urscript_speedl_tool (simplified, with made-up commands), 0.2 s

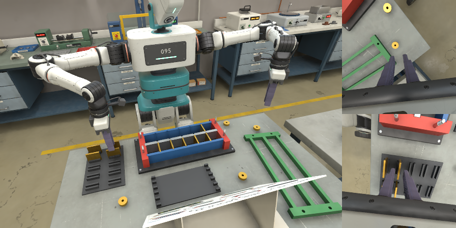R -278 566 569, 0 100 0, 24 -1 -97, 23. L 424 481 736, 0 100 0, 34 0 94, 23. Base. Camera 1464, -3 59 81, 100 4 0

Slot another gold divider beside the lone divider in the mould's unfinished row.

right: speedl(in_tool([0.000, 0.000, 0.059, 0.00, 0.00, 0.00]), a=5)
right: rq_move(209)
left: speedl(in_tool([0.000, 0.000, 0.000, 0.00, 0.00, 0.00]), a=5)
left: rq_move(209)
set_base([0.000, 0.000, 0.00])
